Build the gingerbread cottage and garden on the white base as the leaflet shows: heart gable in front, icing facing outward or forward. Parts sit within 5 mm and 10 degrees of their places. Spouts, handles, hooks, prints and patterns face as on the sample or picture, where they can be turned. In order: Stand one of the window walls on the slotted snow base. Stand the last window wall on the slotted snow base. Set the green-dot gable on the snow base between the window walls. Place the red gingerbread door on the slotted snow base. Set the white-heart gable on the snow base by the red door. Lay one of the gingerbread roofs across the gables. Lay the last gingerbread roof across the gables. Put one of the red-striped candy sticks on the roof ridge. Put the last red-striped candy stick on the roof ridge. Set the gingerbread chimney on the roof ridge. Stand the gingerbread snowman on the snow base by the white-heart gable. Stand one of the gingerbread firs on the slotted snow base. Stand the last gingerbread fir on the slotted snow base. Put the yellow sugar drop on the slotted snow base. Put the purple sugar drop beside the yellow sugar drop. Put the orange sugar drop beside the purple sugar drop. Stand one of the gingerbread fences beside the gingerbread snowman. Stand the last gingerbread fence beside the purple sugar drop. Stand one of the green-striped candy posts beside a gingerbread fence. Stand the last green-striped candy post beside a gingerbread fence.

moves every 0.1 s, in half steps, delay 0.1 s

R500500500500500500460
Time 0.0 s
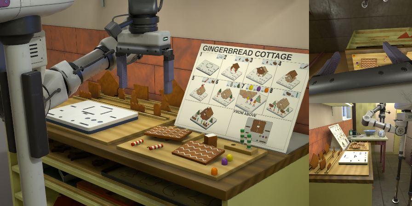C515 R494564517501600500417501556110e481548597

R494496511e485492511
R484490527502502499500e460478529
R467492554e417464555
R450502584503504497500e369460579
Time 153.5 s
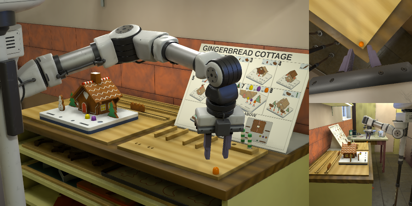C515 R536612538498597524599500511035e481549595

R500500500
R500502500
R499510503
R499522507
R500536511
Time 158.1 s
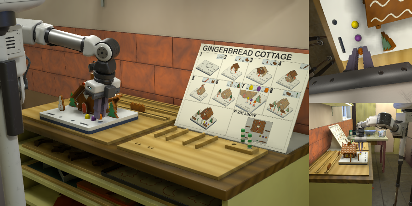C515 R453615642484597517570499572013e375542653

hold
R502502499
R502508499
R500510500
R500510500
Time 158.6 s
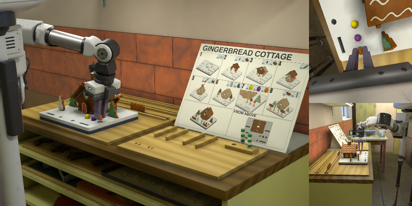C515 R453616642484597518570499572013e376543654

R500508500
R500508500
R500508500
hold
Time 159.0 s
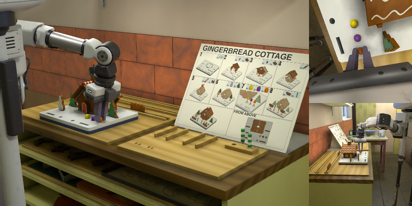C515 R453618642484597517570499572013e376544654

hold
R500502500500500500510
hold
hold
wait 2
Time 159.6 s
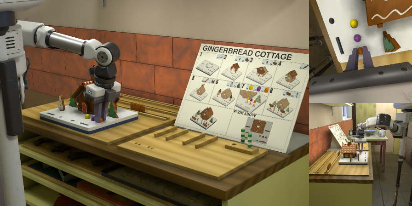C515 R453618642484597518570499572013e376544654

R497502499
hold
hold
R502482495
R506456493
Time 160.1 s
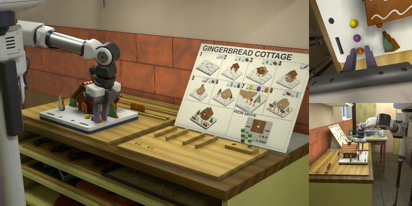C515 R453618642484597517570499572023e376544654

R509424491
R507402492500500500509
R493392503499500498500e479464477
R475394518497500497500e455474474
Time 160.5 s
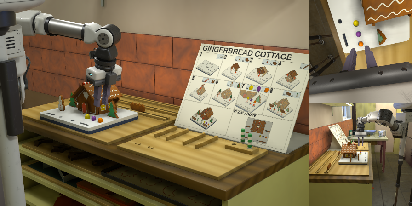C515 R454601640484597518570498572023e376537651

R449418538497498497500e430492472
R427446557497498497500e413512471
R412478572496500495500
R406500579496500495500
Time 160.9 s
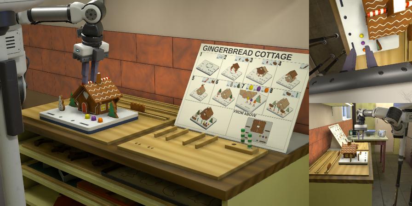C515 R443586649487598515569498572031e363535646

R408512583496500495500
R411514586494500496500
R422516594494498496500e449520468
R436518606496498495500e470508478
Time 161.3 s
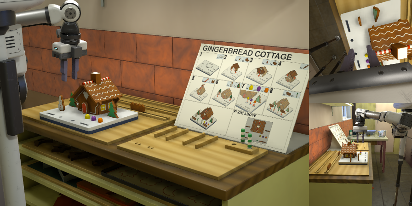C515 R424588667490599511569499572032e344544638

R458516615496498495500e496510502
R480516621496500495500
R503516624496500495500
R519516625498500495500
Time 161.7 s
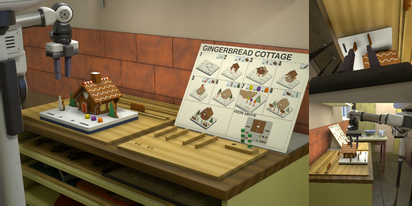C515 R416591691494600506569500573032e342547638

R531516624498500495500
R537518622498500495500
R541526620496498495500
R541534615498498496500
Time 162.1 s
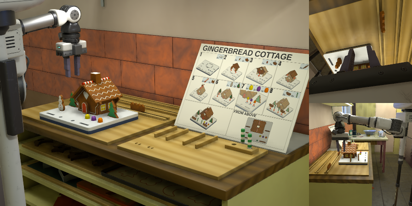C515 R421595717498600503568500573032e358551650

R534548596499500498500
R526556574499500498500
R520552544
R513540520
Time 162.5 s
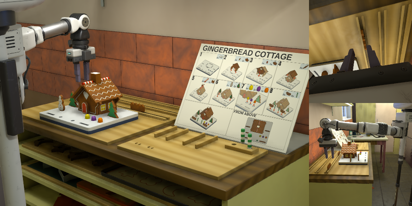C515 R427605735500600500568500573032e378557658

R507522506
R503508503
hold
hold
hold
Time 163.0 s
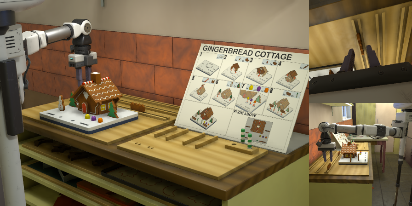C515 R428609737500600501568500573032e381560659

hold
R502498499
hold
R502498499
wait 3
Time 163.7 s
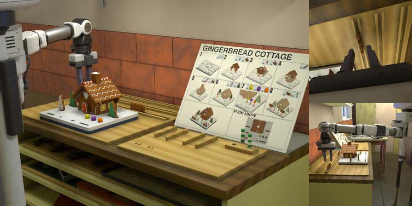C515 R428609736500600501568500573032e381560659

R500510500
R499524498
R497538499500498500500
R498544501
R500538500
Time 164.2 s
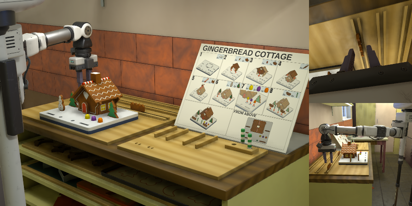C515 R428613736500600501568500574032e380562659

R500526500
R500514500
hold
R500500500
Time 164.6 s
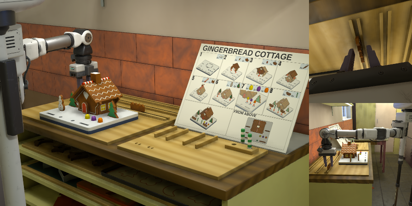C515 R428619736500600501567500574032e380565660

R500498500500500500468
hold
R500500500
hold
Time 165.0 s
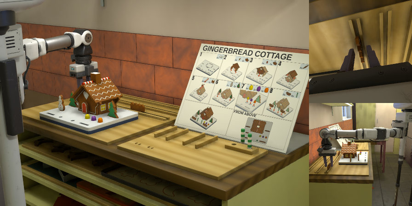C515 R428619736500600501567500574024e380565660

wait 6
R500502500
hold
hold
R498482501
R498460496500504500500
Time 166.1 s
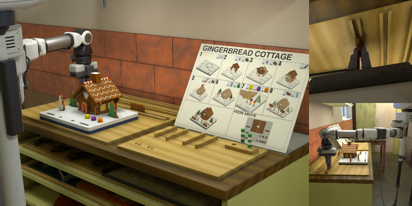C515 R428619736500600501567500574007e380565660

R496438486500516500500
R490430474500534500500
R486434458500558500500
R482444445500576500500
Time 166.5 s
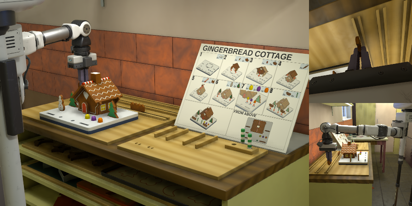C515 R427608734500600501576499565007e377560658

R480460437498584501500e437488476
R479470435497588499500
R479478435497588499500
R479482433497588499500
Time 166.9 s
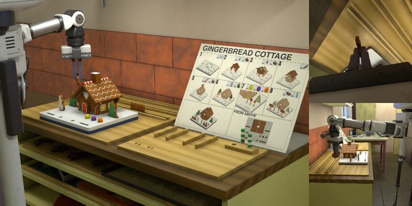C515 R423599721500600501599500512007e364556653

R479486433498590501500
R479490435500590500500e448482466
R479490435499588498500e449480464
R478490435497588499500
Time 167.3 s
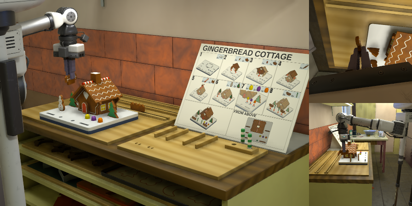C515 R419596709500600501590501457007e352554647

R478490435498590501500e455498468
R479492435498590501500e457482462
R479492435500588500500e459486462
R479496435498588501500
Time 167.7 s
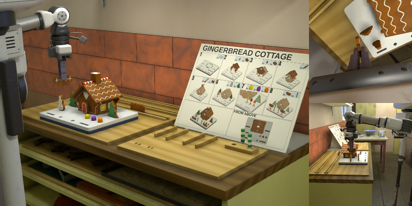C515 R414593694500600501538501408007e342551640

R479504435497588499500e461498463
R479512435497588499500e460496459
R478528435500588500500
R480542441500582500500
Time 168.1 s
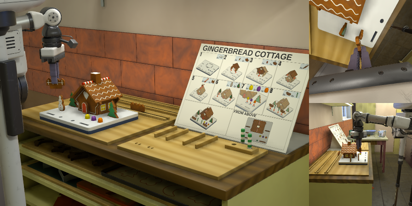C515 R410594680500600501475501403007e334551631

R486560454498564501500
R491570469498544501500
R495562485500524500500
R498544495
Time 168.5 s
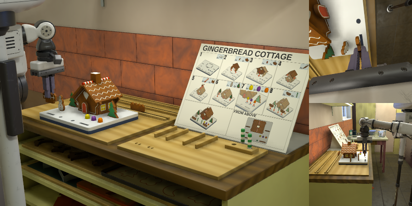C515 R406606670500600501434500425007e327560627

R500524500
hold
hold
hold
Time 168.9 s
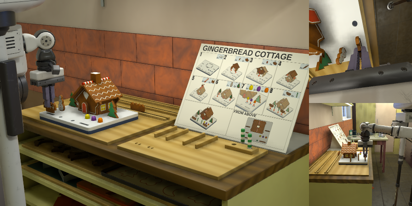C515 R406612669500600501431501428007e326564626

R500502500
R500506500
R500510500
R500510500
R500508500
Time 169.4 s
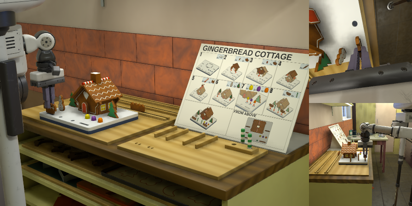C515 R406613669500600501431501428007e326564626

R500508500
R500508500
R500510500
R500510500
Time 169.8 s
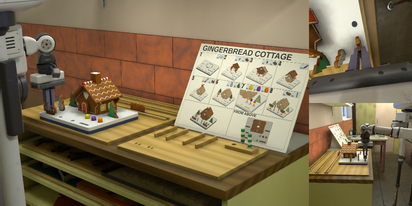C515 R406615669500600501431501428007e326565626

R500510500
R500506500
R500500500
hold
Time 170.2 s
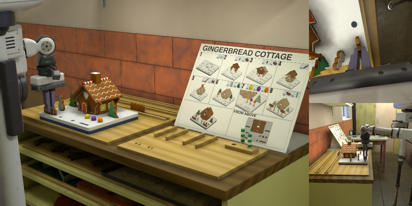C515 R406617669500600501431501428007e326566626

hold
hold
hold
hold
R500500500500500500511
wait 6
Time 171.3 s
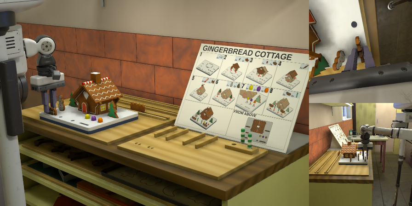C515 R406617669500600501431501428018e326566626

hold
R500480500
R500456500
R502426499
R507402501500500500514
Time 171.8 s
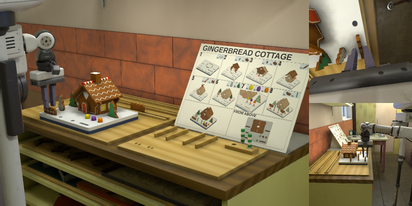C515 R406612669500600501431501428018e326564626

R520388504e525408502
R538386507e539400509
R564398511
R586420516
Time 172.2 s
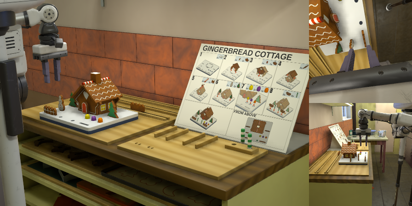C515 R410590670500600501431501428032e331547627

R605450523e589468566
R618478524e598486572
R623500526
R623508526
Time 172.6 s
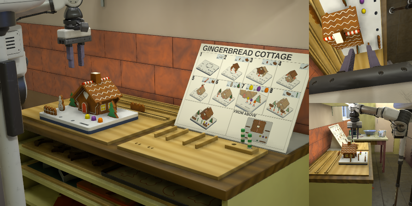C515 R435578674500600501431500428032e349540640

R623512526
R625516525
R621528525
R614544524
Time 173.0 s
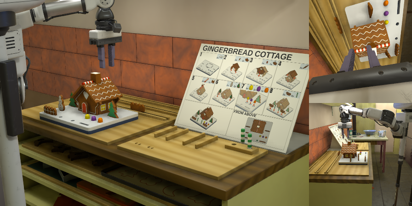C515 R461580679500600501431500428032e372539651

R598570522
R581590519
R552598514
R529594507
